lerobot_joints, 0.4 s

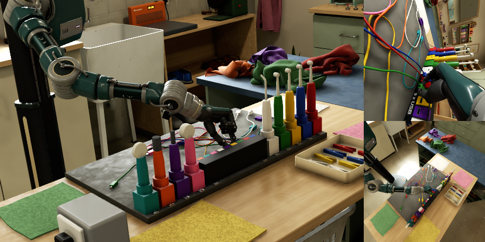R joints 54 30 -56 52 82 -32 -76, 756 -183 66, 54 -17 -82, 40 91 8, 3, tips 17 33 124, 16 58 125, 7 45 63, -10 43 56, -22 42 51. Torso joints 779. Base. Camera 1319 -1636 710, -41 84 -34, 91 41 -8
{"j1.pos": 53.5, "j2.pos": 29.6, "j3.pos": -56.1, "j4.pos": 52.0, "j5.pos": 81.8, "j6.pos": -32.0, "j7.pos": -76.4, "grip.pos": 3, "thumb_x.pos": 17.0, "thumb_y.pos": 33.2, "thumb_z.pos": 124.0, "index_x.pos": 15.7, "index_y.pos": 58.5, "index_z.pos": 125.3, "middle_x.pos": 6.6, "middle_y.pos": 44.6, "middle_z.pos": 62.7, "ring_x.pos": -9.8, "ring_y.pos": 43.2, "ring_z.pos": 56.1, "little_x.pos": -21.9, "little_y.pos": 42.1, "little_z.pos": 50.6, "t1.pos": 779.1, "forward.pos": 0.0, "left.pos": 0.0, "turn_left.pos": 0.0}

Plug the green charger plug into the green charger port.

{"j1.pos": 53.5, "j2.pos": 29.7, "j3.pos": -55.9, "j4.pos": 51.7, "j5.pos": 81.7, "j6.pos": -31.8, "j7.pos": -76.7, "grip.pos": 0, "thumb_x.pos": 17.2, "thumb_y.pos": 62.2, "thumb_z.pos": 112.0, "index_x.pos": 21.8, "index_y.pos": 30.5, "index_z.pos": 111.3, "middle_x.pos": 6.5, "middle_y.pos": 44.1, "middle_z.pos": 63.3, "ring_x.pos": -9.9, "ring_y.pos": 43.4, "ring_z.pos": 56.0, "little_x.pos": -21.4, "little_y.pos": 41.7, "little_z.pos": 50.8, "t1.pos": 779.0, "forward.pos": 0.1, "left.pos": 0.0, "turn_left.pos": 0.0}
